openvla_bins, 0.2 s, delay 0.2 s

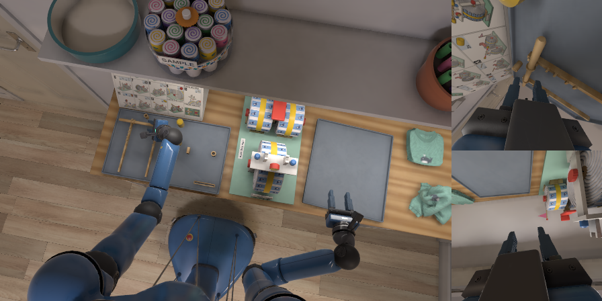R 404 162 999, 17 -72 67, -99 -14 11, 46. L -346 -114 1298, -60 -27 76, -16 96 21, 30. Base. Camera 1312, 0 -22 -98

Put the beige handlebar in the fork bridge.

128 128 128 128 128 128 124 127 128 129 128 128 128 81 128 128 128
